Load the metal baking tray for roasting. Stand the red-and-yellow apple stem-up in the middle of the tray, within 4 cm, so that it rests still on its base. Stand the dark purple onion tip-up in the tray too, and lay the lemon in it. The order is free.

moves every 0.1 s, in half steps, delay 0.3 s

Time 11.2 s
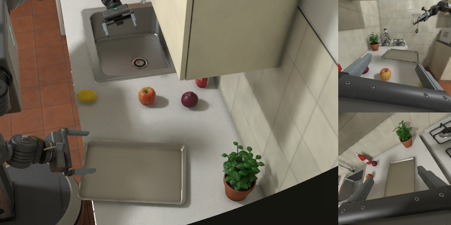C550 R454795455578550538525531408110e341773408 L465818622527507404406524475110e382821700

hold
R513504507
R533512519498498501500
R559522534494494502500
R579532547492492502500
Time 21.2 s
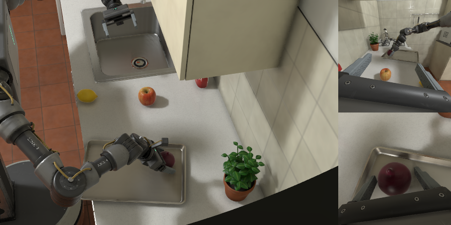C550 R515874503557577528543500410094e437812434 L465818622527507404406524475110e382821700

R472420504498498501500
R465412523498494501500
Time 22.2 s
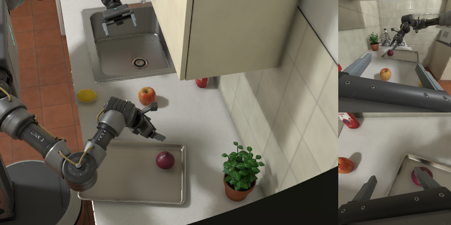C550 R501848527550579535558499419094e449801445 L465818622527507404406524475110e382821700

R476512612497480503500
R478514612499480503500
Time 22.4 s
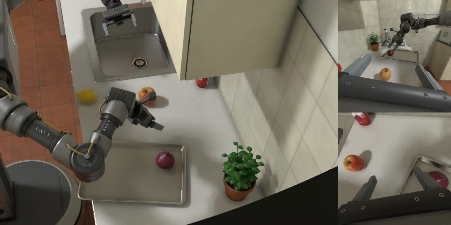C550 R499848535547580538563500422094e452801449 L465818622527507404406524475110e382821700

R478514612499478503500
R478516605499480503500
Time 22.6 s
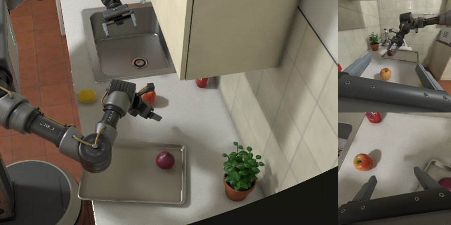C550 R496850550543581541569500428094e458799461 L465818622527507404406524475110e382821700

R480516598498482501500
R482514583498484501500
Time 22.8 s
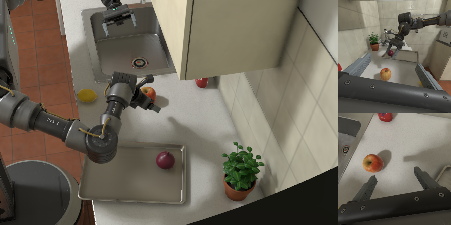C550 R494851561539581544575500433094e461801471 L465818622527507404406524475110e382821700

R484512564499488503500
R491506538501492502500
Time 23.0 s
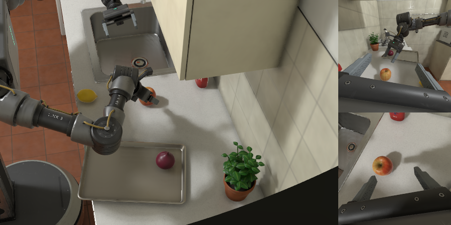C550 R492853571536582545579500438094e463802479 L465818622527507404406524475110e382821700

R497502516
hold
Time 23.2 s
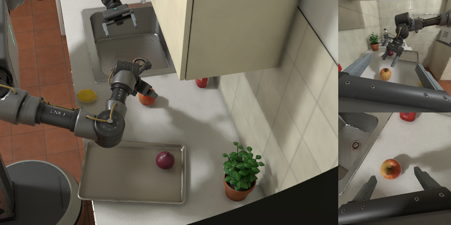C550 R491854578533582546582500442094e464802486 L465818622527507404406524475110e382821700

hold
R500500500
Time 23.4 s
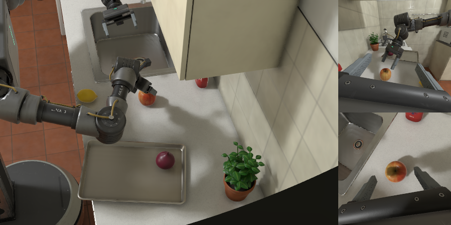C550 R490855580532582547583500444094e464803487 L465818622527507404406524475110e382821700

R501504502500500500494
R504520507
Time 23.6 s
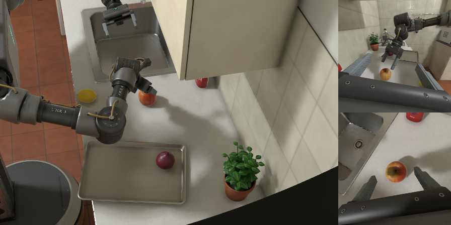C550 R490855580532582547583500444094e464803487 L465818622527507404406524475110e382821700

R508542512
R511560515
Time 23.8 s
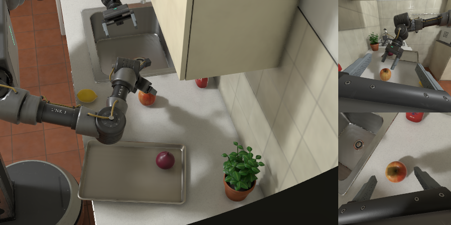C550 R490855580532582547583500444094e464803487 L465818622527507404406524475110e382821700

R512568519
R512562519
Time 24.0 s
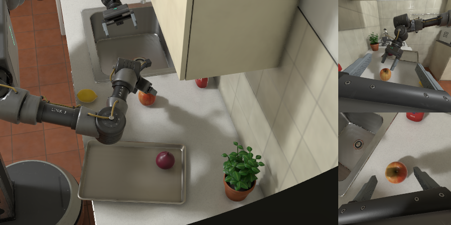C550 R491859582532582547583500444088e464805488 L465818622527507404406524475110e382821700

R511552515
R507538510
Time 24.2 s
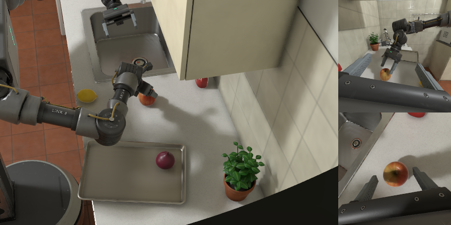C550 R492865584532582547583501444088e463809490 L465818622527507404406524475110e382821700

R504526507
R501512504
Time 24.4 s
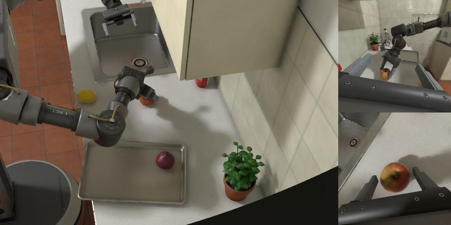C550 R494871585532582547583500444088e462813491 L465818622527507404406524475110e382821700

R500504500
hold
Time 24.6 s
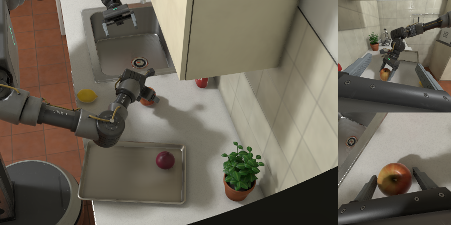C550 R494874586532582547583500444088e461814492 L465818622527507404406524475110e382821700

hold
hold
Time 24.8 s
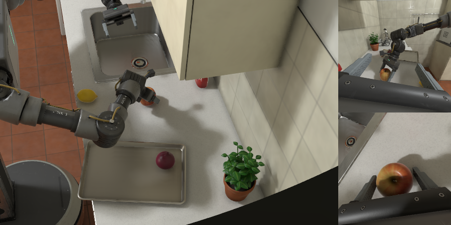C550 R494875586532582547583500444088e461815492 L465818622527507404406524475110e382821700

R500500500500500500492
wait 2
R500498500500500500492
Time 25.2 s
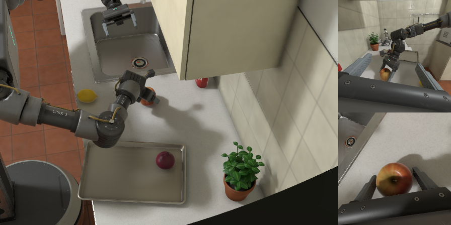C550 R494875586532582547583500444088e461815492 L465818622527507404406524475110e382821700

hold
R500498500499500498492
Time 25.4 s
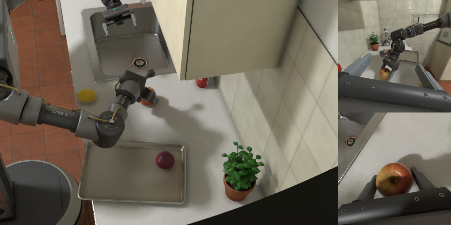C550 R494875586532582547583500444080e461815492 L465818622527507404406524475110e382821700

hold
hold
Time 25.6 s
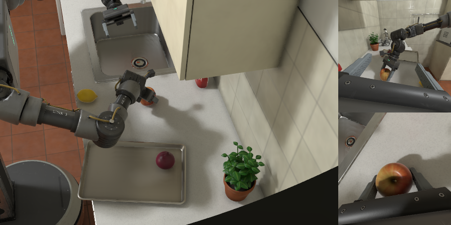C550 R494875586532582547583500444075e461815492 L465818622527507404406524475110e382821700

R500490500
R500472500
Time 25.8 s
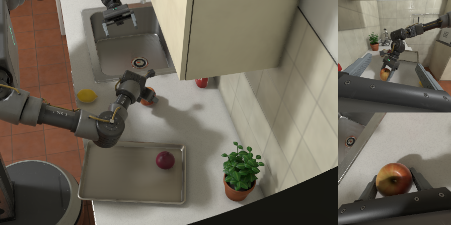C550 R494875586532582547583500444074e461815492 L465818622527507404406524475110e382821700

R499450496
R497432490
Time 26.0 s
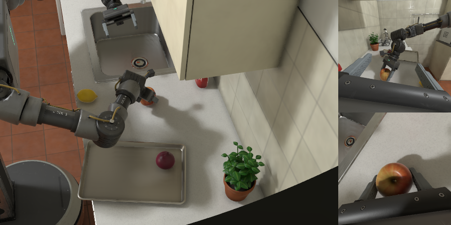C550 R494875586532582547583500444074e461815493 L465818622527507404406524475110e382821700

R498432486
R497444482
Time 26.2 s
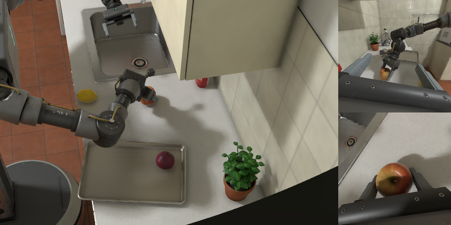C550 R494871586532582547583500444074e462812492 L465818622527507404406524475110e382821700

R498466486
R500484492
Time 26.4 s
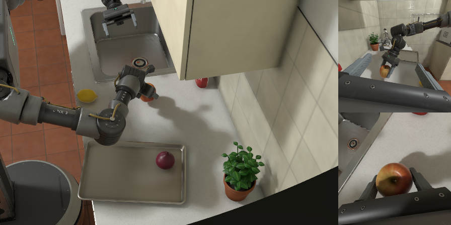C550 R494866585533582547583500443074e463810492 L465818622527507404406524475110e382821700

hold
hold
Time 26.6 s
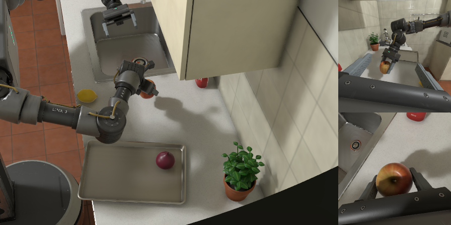C550 R494859583533582547583499444074e464805490 L465818622527507404406524475110e382821700

R502492479500504500500
R505484455500508500500
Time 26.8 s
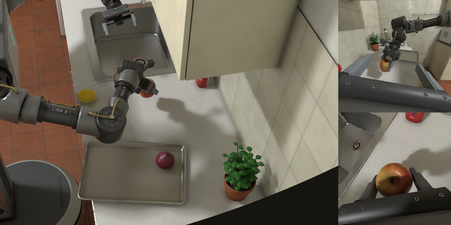C550 R494858583532582547583500444074e464805490 L465818622527507404406524475110e382821700

R505480423500512500500
R504482405501516502500
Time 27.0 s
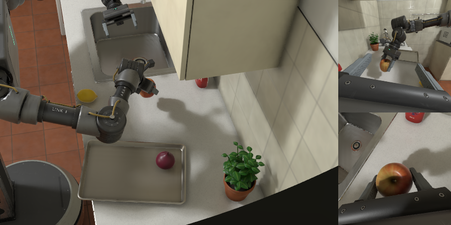C550 R494858582533582546582500443074e464805489 L465818622527507404406524475110e382821700

R502488391501518502500
R499492387500520500500
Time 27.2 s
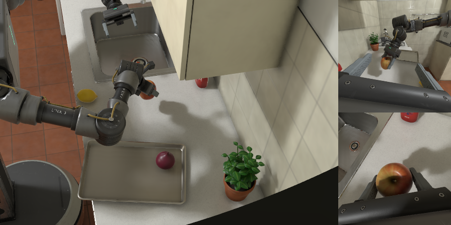C550 R495856575535582545580499440074e463804483 L465818623527507404406524475110e382821700

R495498384500522500500
R496500386500524500500
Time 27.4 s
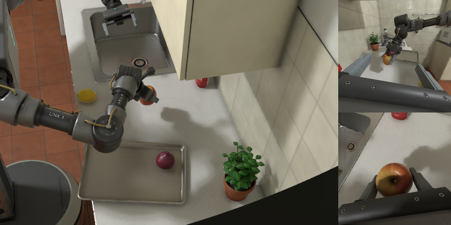C550 R495855564537582543576500435074e462803474 L465818622527507404406524475110e382821700

R494504385500524500500
R492508385500524500500e456490413
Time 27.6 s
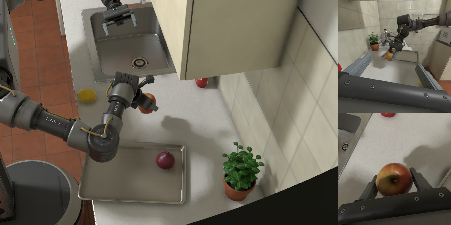C550 R494854553540582540571500429074e459803465 L465818622527507404406524475110e382821700

R490512386500524500500
R488516387500524500500
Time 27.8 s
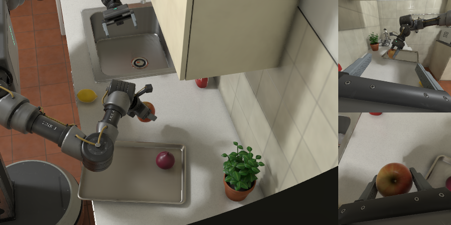C550 R494855541544582537564500423074e455802455 L465818622527507404406524475110e382821700

R486522389500524500500
R485526392500524500500
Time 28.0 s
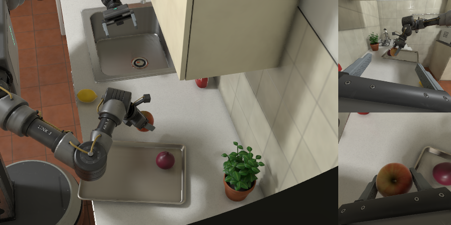C550 R493856532546582534559500419074e453802451 L465818622527507404406524475110e382821700

R484532400498522501500
R483534413498520501500
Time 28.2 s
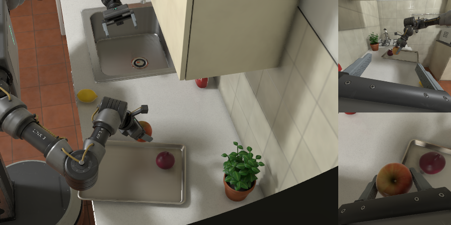C550 R492858518549582529551500414074e444802438 L465818622527507404406524475110e382821700

R482540430500518500500
R483542445500514500500
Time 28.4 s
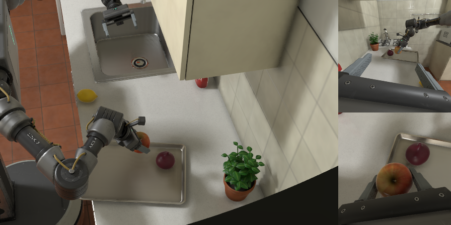C550 R490861508551582525543500410074e438802431 L465818622527507404406524475110e382821700

R484540463500510500500
R488536476500508500500
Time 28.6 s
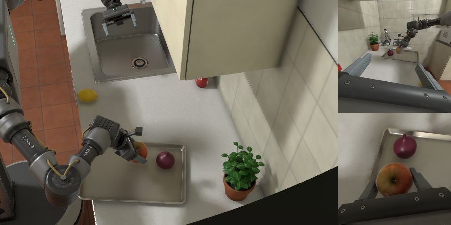C550 R489864502552582522539500408074e435802429 L465818622527507404406524475110e382821700

R490528488
R493518498
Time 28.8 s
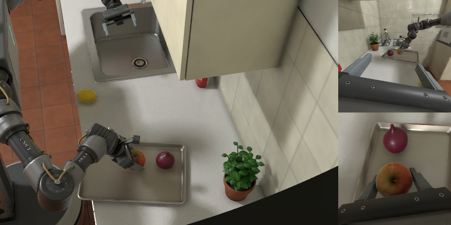C550 R487869496554582519534500406074e429803424 L465818622527507404406524475110e382821700

R496508501
hold
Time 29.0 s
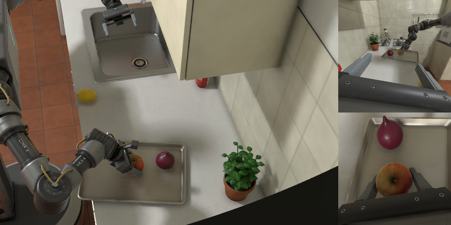C550 R486873494554582518532500405074e428804423 L465818622527507404406524475110e382821700

hold
R498502501500500500520
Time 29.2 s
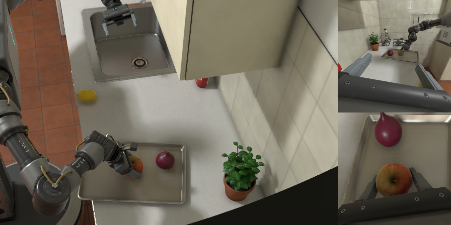C550 R486874494554582518532500405074e427805423 L465818622527507404406524475110e382821700

hold
hold
hold
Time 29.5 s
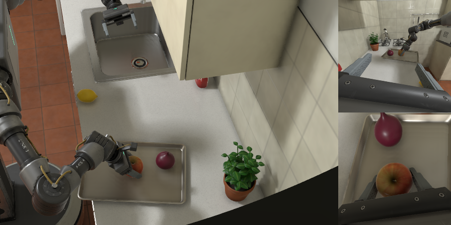C550 R486874494554582518532500405074e427805423 L465818622527507404406524475110e382821700

R500496500 L499500496
R497484499 L504500478507500502500
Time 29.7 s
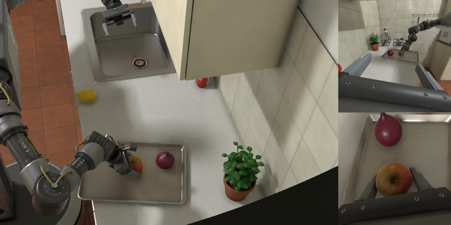C550 R485874494554582518532500405082e427805423 L465818622527507404406524475110e382821700

R492466496 L507500454514500506500
R485446492 L504506425523502512500
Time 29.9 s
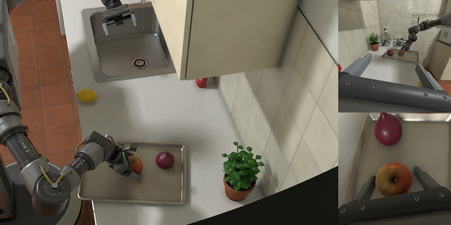C550 R485874494554582518532500405094e427805423 L465818622527507404406524475110e382821700

R481432487 L499516408530502516500
R479424479 L488526407534502517500
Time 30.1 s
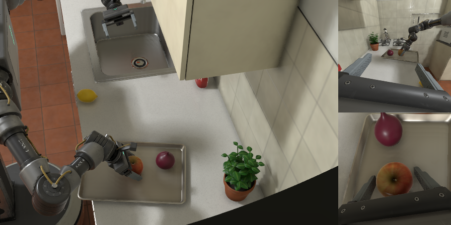C550 R485872494554582518532500405094e427804423 L466818620527510404406524476110e384820699

R476422470 L478536417536500516500
R472428456 L464550432536500516500
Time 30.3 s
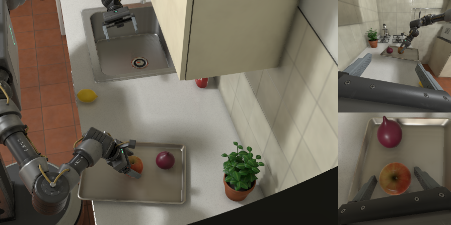C550 R483866494554582518532500405094e427800422 L466819612525519405405521479110e390818697

R472434444 L453558441536502516500
R474450431 L440568456536502516500
